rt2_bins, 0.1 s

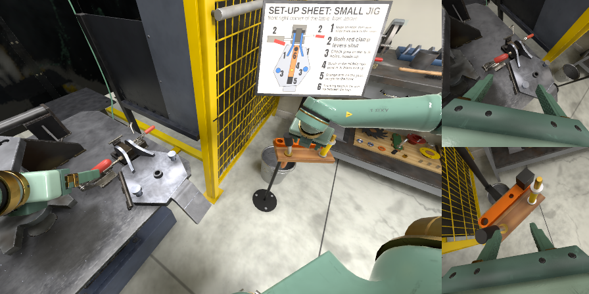R 431 -484 142, 21 -47 -86, -87 -49 5, 60. L 507 191 236, 67 -21 -71, -30 -95 0, 90. Base. Head -24 46. Camera 167 -33 559, 64 -28 -72, -41 -91 0

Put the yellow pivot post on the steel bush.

0 127 116 128 123 123 106 116 128 129 128 128 128 128 46 128 128 128 128 128
